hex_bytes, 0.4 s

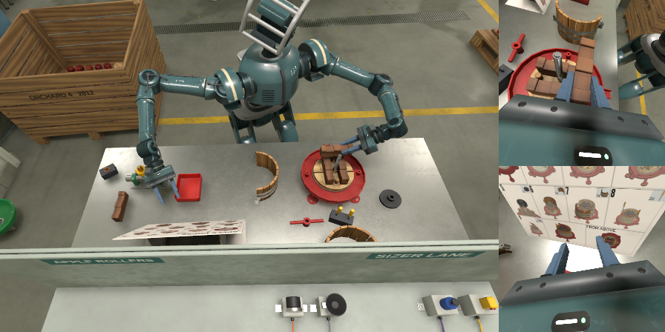R -355 951 482, 32 68 -66, -90 1 -43, 52. L 351 929 685, -81 58 -1, -1 0 100, 30. Base. Camera 1116, -4 84 55, 100 5 0

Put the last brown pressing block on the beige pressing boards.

66DC5F65970F7CE8E987D800800800800800800FFF800800800
